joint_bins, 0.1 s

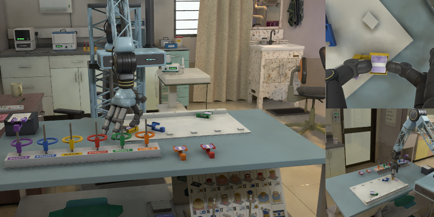R joints 12 44 5 115 -9 21 56, 642 -75 31, 0 0 -100, 57 -82 0, 25, tips 0 -27 158, 30 108 171, 0 22 160, -30 107 171. Torso joints 603. Base. Camera 2092 -331 524, -93 26 -27, 27 96 -1

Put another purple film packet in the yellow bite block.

128 127 128 129 129 128 129 55 128 125 128 128 130 126 128 131 128 128 130 127 128 128 128 128
